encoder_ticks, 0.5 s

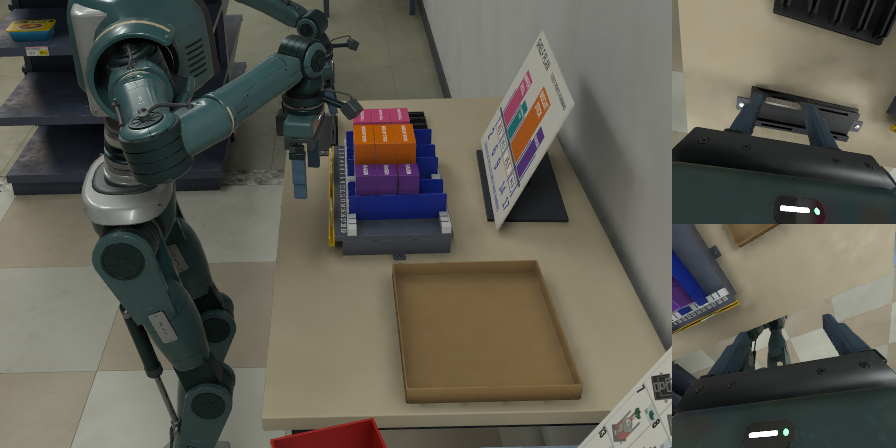R joints 106 84 -94 131 -81 97 -117, 316 -327 1102, 0 0 -100, -26 -97 0, 102. L joints 69 80 -92 106 74 -58 26, 418 412 912, 21 -2 -98, -8 -100 0, 59. Torso joints 479. Base. Camera 261 -1657 1797, 6 86 -51, 100 -9 -3
3249,3000,979,3541,1127,3157,716,102,2829,2955,1002,3254,2890,1387,2345,59,479,0,0,2048

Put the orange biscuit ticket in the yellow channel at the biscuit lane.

3249,3000,979,3541,1127,3157,716,102,2803,2937,991,3233,2872,1421,2353,59,479,0,0,2048
